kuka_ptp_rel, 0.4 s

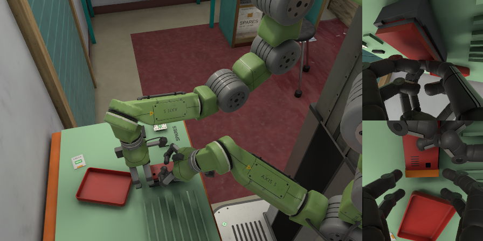R joints -17 -8 57 57 125 143 49, 469 -67 882, -9 0 -100, -4 100 0, 61, tips 18 -39 147, 18 39 146, -18 39 146, -18 -39 147. L joints -40 -23 12 117 18 -73 -48, 406 -64 883, 56 -43 -71, 40 89 -22, 0, tips 0 -2 145, 18 -11 108, -18 -11 109, -18 11 109. Torso joints 748. Base. Camera 434 463 1664, -11 -67 -73, -98 18 -2

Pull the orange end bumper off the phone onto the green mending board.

R: PTP_REL {A1 0.17, A2 0.89, A3 -1.73, A4 -0.19, A5 1.03, A6 -1.19, A7 0.75}
R: GRIP(61.6)
L: GRIP(5.1)
L: SET_thumb({thumb_x 1.0, thumb_y 2.7, thumb_z 1.3})
